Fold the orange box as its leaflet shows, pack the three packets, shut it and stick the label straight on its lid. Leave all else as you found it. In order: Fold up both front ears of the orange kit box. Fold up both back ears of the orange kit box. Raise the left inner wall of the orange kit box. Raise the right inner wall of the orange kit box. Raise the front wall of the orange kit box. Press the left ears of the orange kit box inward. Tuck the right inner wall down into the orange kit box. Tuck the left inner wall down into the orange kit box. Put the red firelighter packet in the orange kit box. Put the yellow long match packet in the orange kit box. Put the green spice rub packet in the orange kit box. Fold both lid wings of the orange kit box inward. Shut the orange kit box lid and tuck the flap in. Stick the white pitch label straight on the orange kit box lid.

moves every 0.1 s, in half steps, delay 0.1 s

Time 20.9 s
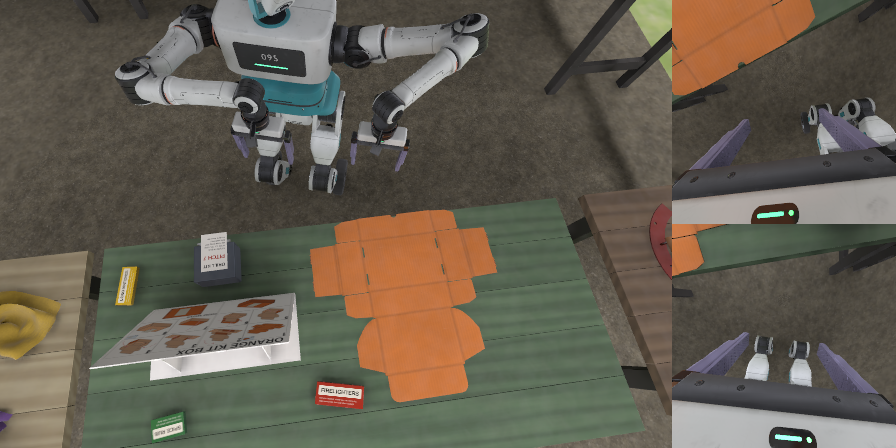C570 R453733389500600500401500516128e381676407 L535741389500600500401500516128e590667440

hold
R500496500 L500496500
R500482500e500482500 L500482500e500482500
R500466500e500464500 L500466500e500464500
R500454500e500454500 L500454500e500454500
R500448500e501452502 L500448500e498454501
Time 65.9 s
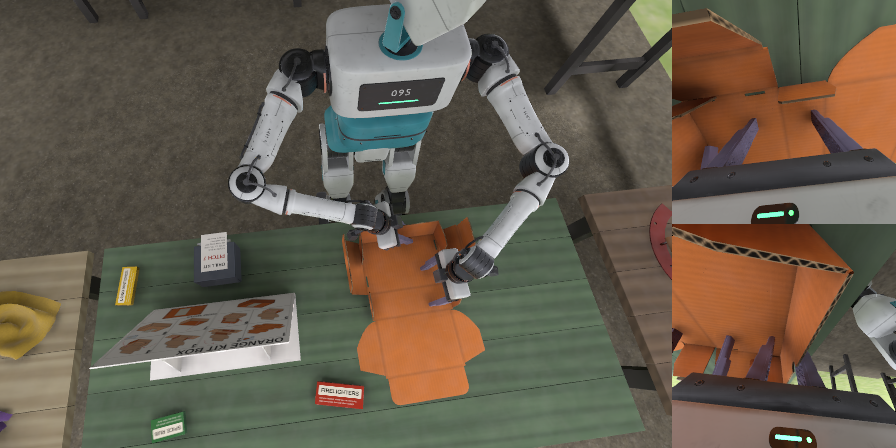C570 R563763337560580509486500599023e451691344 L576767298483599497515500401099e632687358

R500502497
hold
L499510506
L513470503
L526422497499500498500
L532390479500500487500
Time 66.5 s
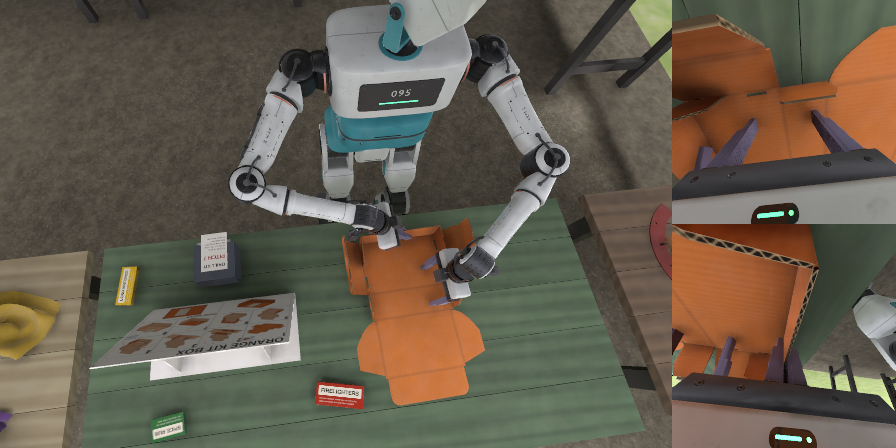C570 R563763337560580508485501599003e451691344 L577765298483599498515501401100e633686359

L537396472505500478500
L555434475505500478500
L574482486503500482500
L556546493
L520586496
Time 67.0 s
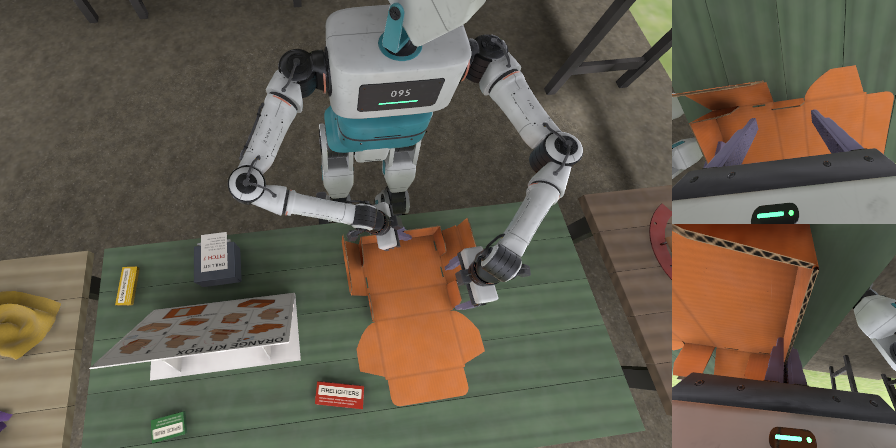C570 R563763337560580508485501599003e451691344 L590745293499600500515500401100e631674357

L502568499
L497524500
L499502498499500498500
hold
L498500501
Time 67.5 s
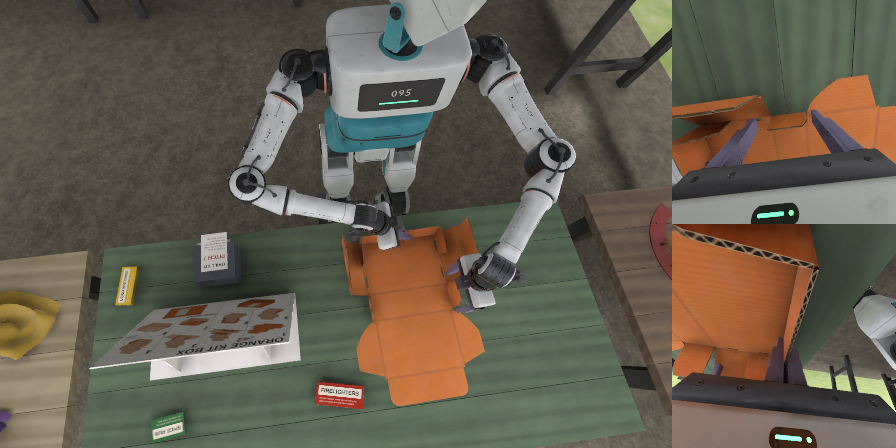C570 R563763337560580508485501599003e451691344 L593757292500600500515500401100e630680357

L497500513
L495498522
L498490525
L499482527
L500478534
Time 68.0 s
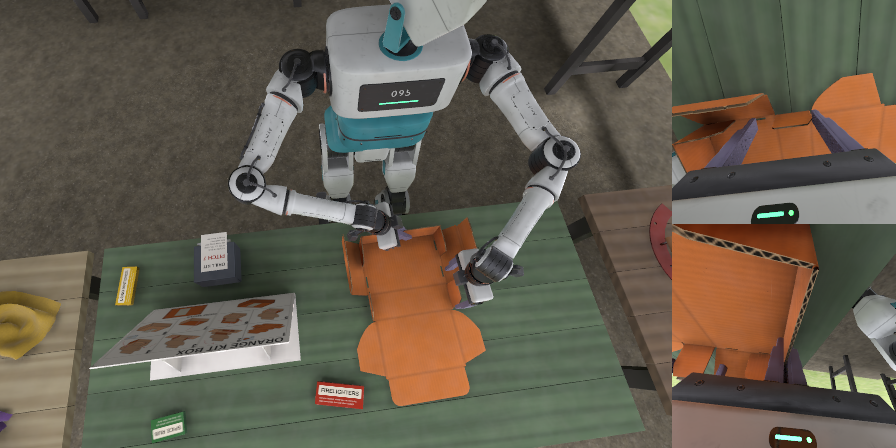C570 R563763337560580509485501599003e451691344 L592756295500600499515499401101e634679358

L499476540
L497476549
L492478556
L487484563506502501500
L485492567
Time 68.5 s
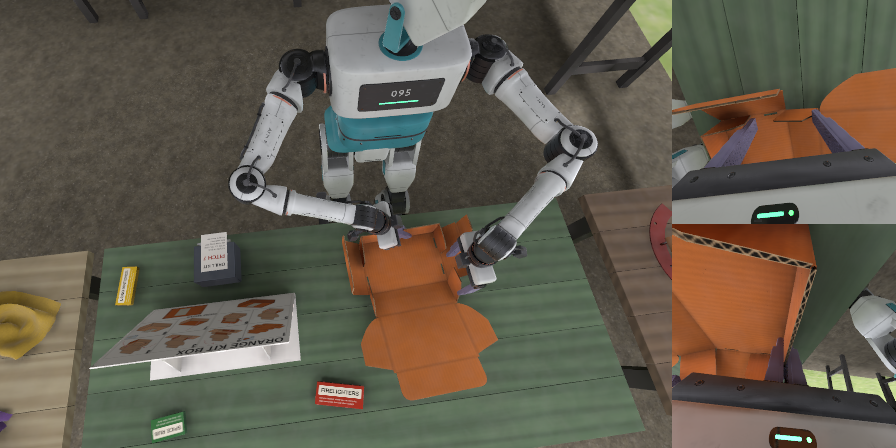C570 R563763338559580511483500599003e451691344 L592748305500600497516497401102e642675363

L484502568
L482512567
L481520562
L483526555
L490524535
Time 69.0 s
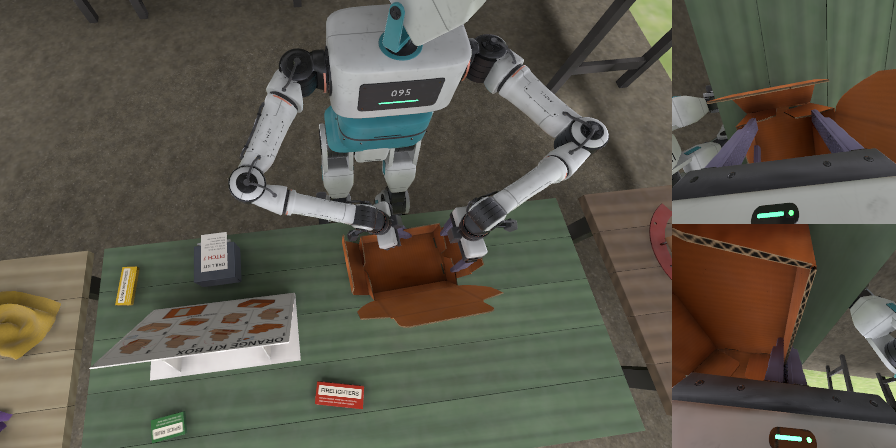C570 R563763338559580510483500599003e451692344 L587747321501600497515497401101e648674367

L497520513
hold
L499516506
hold
hold
R501502492500504500540 L499516506504500502485
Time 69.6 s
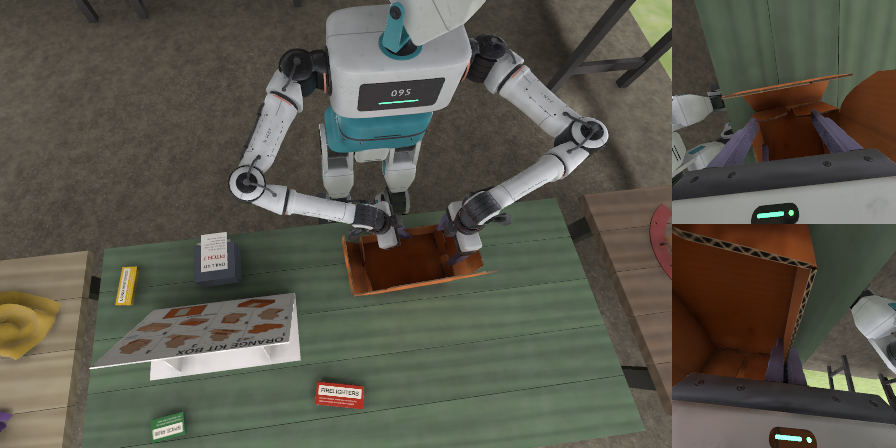C570 R563763338560580509484501599003e451691344 L586749324501600498515498401099e648675367

R501502492502504499540
R501502492503504500540
R501502492503502500540
R502502496500502500540
R502500499499502498522
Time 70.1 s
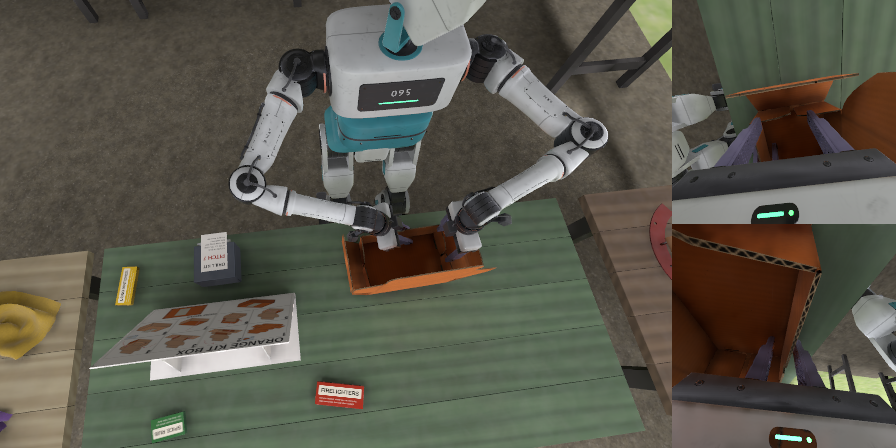C570 R563764337559580510485500599042e451692344 L586749325500600500514500401085e649676367

hold
R500500497500500500500
R490472498
R473422499
R459386498498498501500
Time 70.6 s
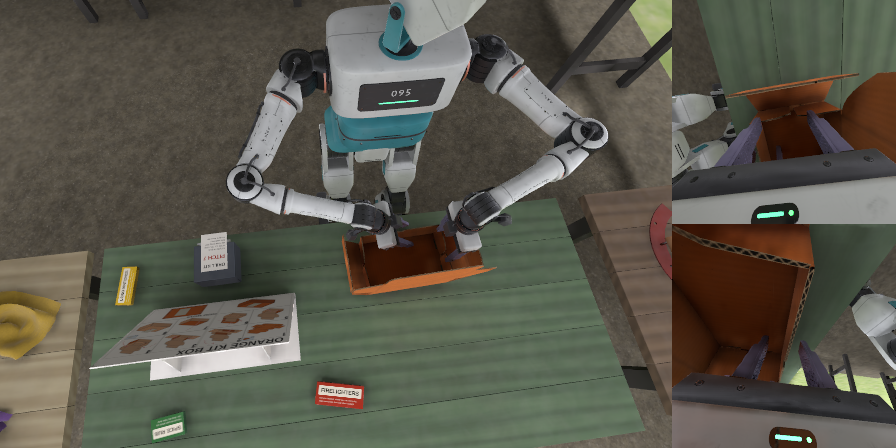C570 R561759337560580509485500599056e450691344 L586749325500600500514500401084e649676367

R459378495497496503500e458434512
R456392484479480507500e468434511
R444414466453456513500e473438512
R432434452436440517500e473446517
R427450446433434519500e465458524
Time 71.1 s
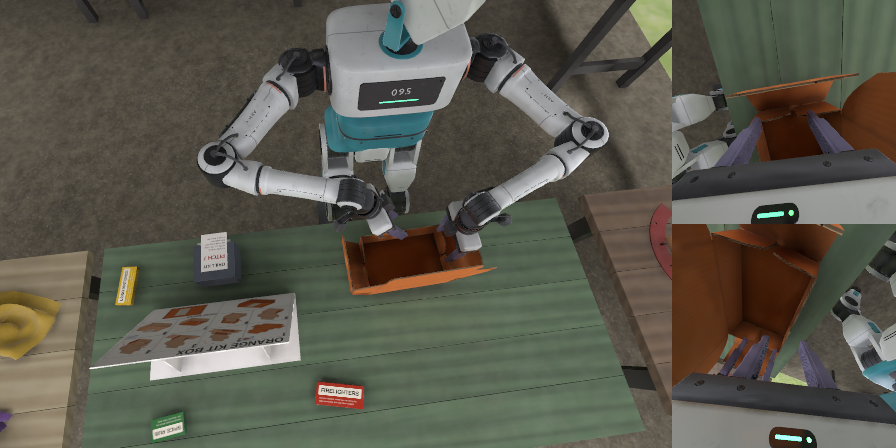C570 R547731332553585501463522590056e439674348 L586749325500600500514500401084e648675367

R424458443433432519500
R422462443434432521500
R414474444437436521500
R403488445440446518500
R391502450444456517500
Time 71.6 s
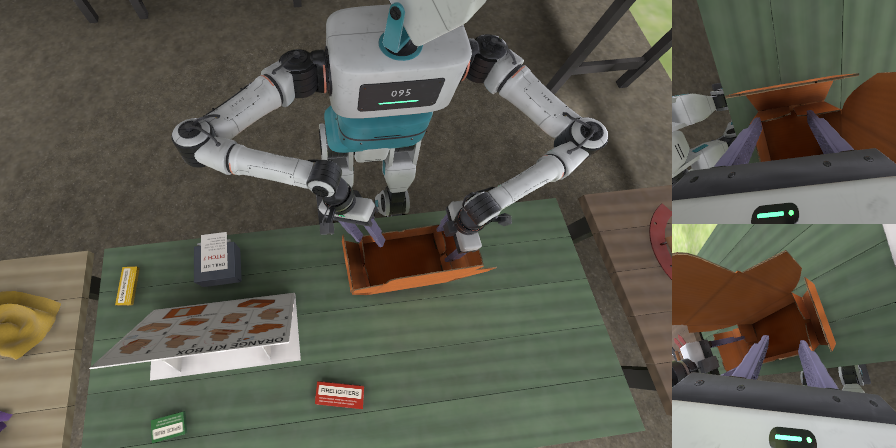C570 R525721318544586476418550527056e427667357 L586749325500600500514500401084e649676367

R381512453446464516500
R389530460455474511500
R409558469468482508500
R455580483483488504500
R513588497493496501500e504516492
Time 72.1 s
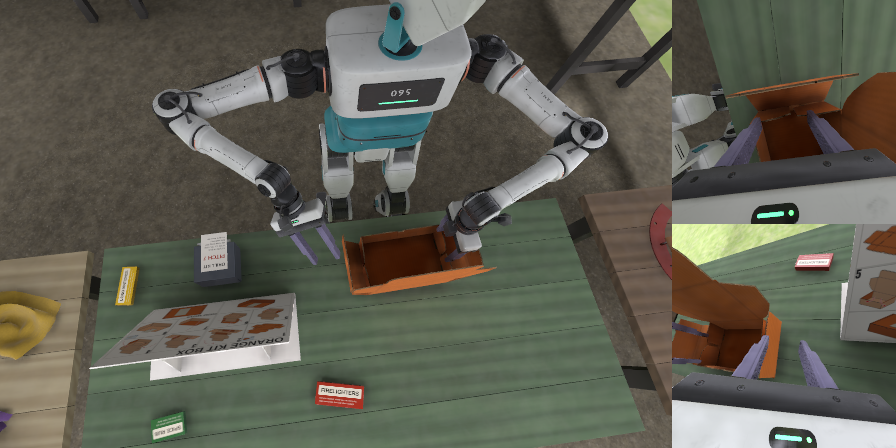C570 R497729308544577454411542485056e409674383 L586749325500600500514500401084e649676367

R538570505e516512466
R527534504e511502475
Re504498492
hold
hold
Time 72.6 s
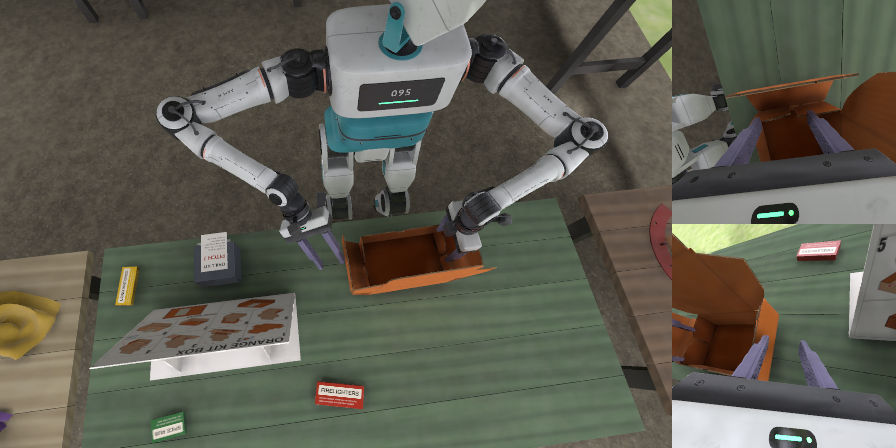C570 R502741308545576453411542484056e410676380 L586749325500600500514500401084e649675367

R536496506
R571492514500502500500
R592502517
R598514518501502502500
R588530515500500510500
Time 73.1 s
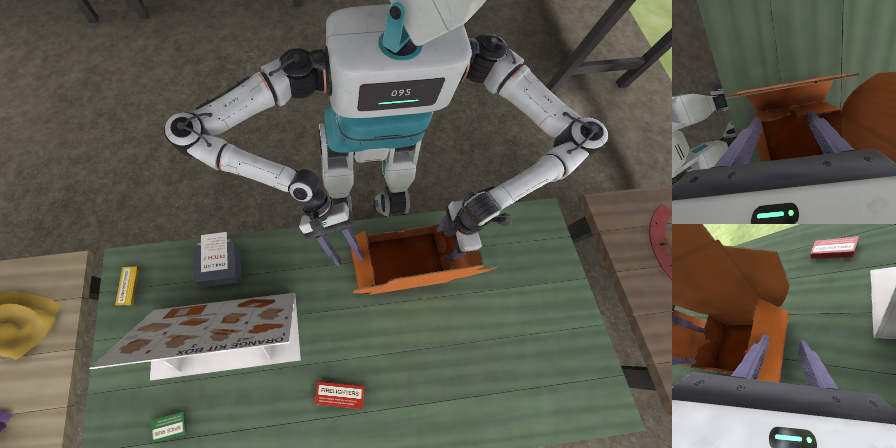C570 R517741311544576452411542485056e416678370 L586749325500600500514500401084e648675367

R571542511497500521500
R548546507494500531500
R527544504493500539500
R511546501493498542500
R504550499495498538500
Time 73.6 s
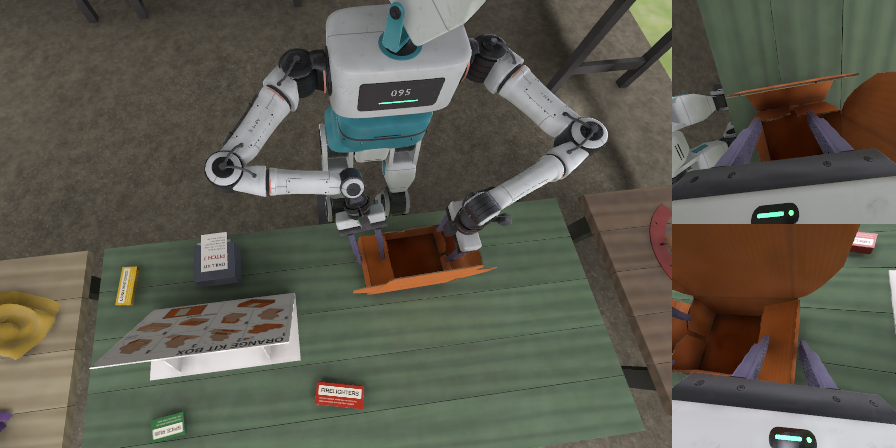C570 R532751314523582448403517484056e439683348 L586749325500600500515500401084e648675367

R502546499496500527500
R500538500499500514500
R499524498499500506500
hold
R502502499500500500497
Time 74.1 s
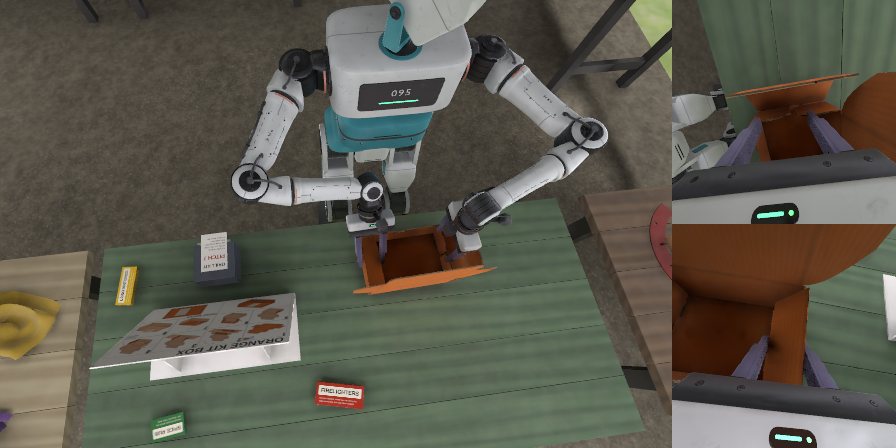C570 R532760314509584446401500483057e453687342 L586749325500600500515500401084e648675367

R502500499500500500496
R500500500500500500509
hold
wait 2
R502502499501500502490
hold
